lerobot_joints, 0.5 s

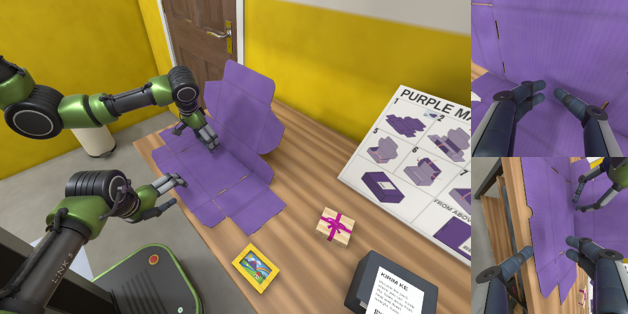R joints -49 -34 119 -4 -67 42, 330 -56 870, 79 21 -57, 59 -2 81, 50, tips 0 -34 146, 12 33 146, -12 33 146. L joints -21 5 93 -17 -96 -63, 515 42 864, 19 -41 -89, -4 90 -42, 12, tips 0 15 146, 12 -14 147, -12 -14 147. Torso joints 716. Base. Camera 247 -448 1371, 42 56 -71, 78 -63 -3
{"right_j1.pos": -48.9, "right_j2.pos": -34.3, "right_j3.pos": 118.5, "right_j4.pos": -4.3, "right_j5.pos": -67.4, "right_j6.pos": 41.6, "right_grip.pos": 40, "right_thumb_x.pos": 0.0, "right_thumb_y.pos": -33.9, "right_thumb_z.pos": 145.7, "right_index_x.pos": 11.5, "right_index_y.pos": 33.2, "right_index_z.pos": 146.4, "right_middle_x.pos": -11.5, "right_middle_y.pos": 33.0, "right_middle_z.pos": 146.5, "left_j1.pos": -21.3, "left_j2.pos": 4.6, "left_j3.pos": 93.2, "left_j4.pos": -17.2, "left_j5.pos": -96.2, "left_j6.pos": -62.8, "left_grip.pos": 10, "left_thumb_x.pos": 0.0, "left_thumb_y.pos": 15.1, "left_thumb_z.pos": 145.6, "left_index_x.pos": 11.5, "left_index_y.pos": -14.2, "left_index_z.pos": 146.8, "left_middle_x.pos": -11.5, "left_middle_y.pos": -14.2, "left_middle_z.pos": 146.5, "t1.pos": 716.2, "forward.pos": 0.0, "left.pos": 0.0, "turn_left.pos": 0.0}

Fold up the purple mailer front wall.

{"right_j1.pos": -48.1, "right_j2.pos": -33.3, "right_j3.pos": 116.4, "right_j4.pos": -4.8, "right_j5.pos": -67.2, "right_j6.pos": 40.4, "right_grip.pos": 40, "right_thumb_x.pos": 0.0, "right_thumb_y.pos": -34.2, "right_thumb_z.pos": 145.7, "right_index_x.pos": 11.5, "right_index_y.pos": 33.3, "right_index_z.pos": 146.4, "right_middle_x.pos": -11.5, "right_middle_y.pos": 33.0, "right_middle_z.pos": 147.1, "left_j1.pos": -23.1, "left_j2.pos": 4.9, "left_j3.pos": 87.6, "left_j4.pos": -18.7, "left_j5.pos": -91.4, "left_j6.pos": -59.7, "left_grip.pos": 10, "left_thumb_x.pos": 0.0, "left_thumb_y.pos": 15.3, "left_thumb_z.pos": 145.6, "left_index_x.pos": 11.5, "left_index_y.pos": -14.4, "left_index_z.pos": 147.1, "left_middle_x.pos": -11.5, "left_middle_y.pos": -14.4, "left_middle_z.pos": 146.8, "t1.pos": 716.0, "forward.pos": 0.0, "left.pos": 0.0, "turn_left.pos": 0.0}
